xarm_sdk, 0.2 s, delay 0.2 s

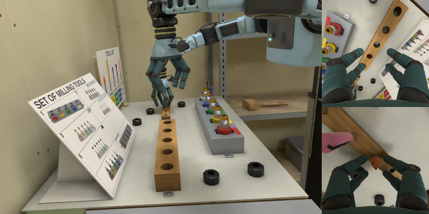R 546 -290 50, 0 0 -100, -71 70 0, 31, tips 19 -24 131, 19 24 131, -19 24 131, -19 -24 131. L 494 160 236, 0 0 -100, 86 51 0, 46, tips 19 30 131, 19 -31 131, -19 -31 131, -19 31 131. Base. Camera 474 827 376, 7 -95 -29, -100 -5 -9
right.set_servo_cartesian([546.4, -290.0, 49.7, 179.9, -0.2, -134.5])
right.set_gripper_position(239)
right.move_thumb(18.5, -23.7, 131.3)
right.move_index(18.6, 23.9, 131.1)
right.move_middle(-18.6, 24.1, 131.0)
right.move_ring(-18.6, -23.7, 130.7)
left.set_servo_cartesian([494.1, 160.2, 235.7, 179.8, 0.2, 120.9])
left.set_gripper_position(347)
left.move_thumb(18.8, 30.4, 130.5)
left.move_index(18.6, -31.4, 131.0)
left.move_middle(-18.6, -30.6, 130.7)
left.move_ring(-18.6, 31.1, 130.6)
base.move(0.0, 0.0, 0.0)

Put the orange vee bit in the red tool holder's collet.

right.set_servo_cartesian([546.0, -287.9, 48.4, 180.0, -0.1, -133.5])
right.set_gripper_position(60)
right.move_thumb(18.5, -11.7, 131.3)
right.move_index(18.6, 12.0, 131.1)
right.move_middle(-18.6, 12.1, 131.0)
right.move_ring(-18.6, -12.7, 130.7)
left.set_servo_cartesian([494.2, 160.1, 235.7, 179.8, 0.2, 120.8])
left.set_gripper_position(349)
left.move_thumb(18.8, 30.5, 130.5)
left.move_index(18.6, -31.9, 130.9)
left.move_middle(-18.6, -30.5, 130.8)
left.move_ring(-18.6, 31.4, 130.7)
base.move(0.0, 0.1, 0.0)
